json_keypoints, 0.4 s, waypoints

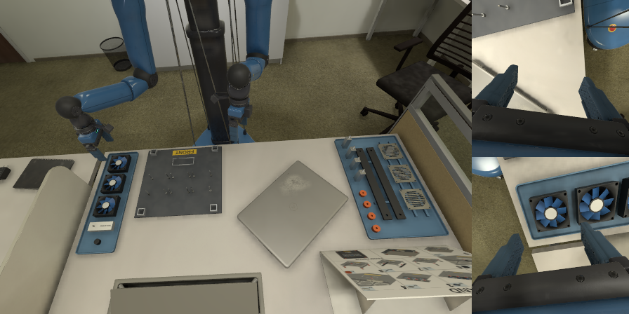R 391 -419 880, 0 -1 -100, 100 0 0, 88. L 372 125 920, 15 -5 -99, -91 38 -16, 94. Base. Camera 963 132 1598, -56 -3 -83, 4 100 -6
{"right": {"points": [390.3, -418.6, 1000.3, 336.6, -419.3, 880.1, 444.6, -419.2, 880.4]}, "left": {"points": [353.5, 131.4, 1038.6, 320.2, 147.2, 911.0, 423.9, 103.6, 929.4]}, "base": [0.0, 0.0, 0.000]}

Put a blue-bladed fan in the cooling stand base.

{"right": {"points": [390.5, -417.5, 936.3, 336.8, -418.3, 816.1, 444.8, -418.2, 816.4]}, "left": {"points": [353.7, 131.5, 981.8, 320.4, 147.3, 854.1, 424.1, 103.7, 872.6]}, "base": [0.1, 0.0, 0.000]}
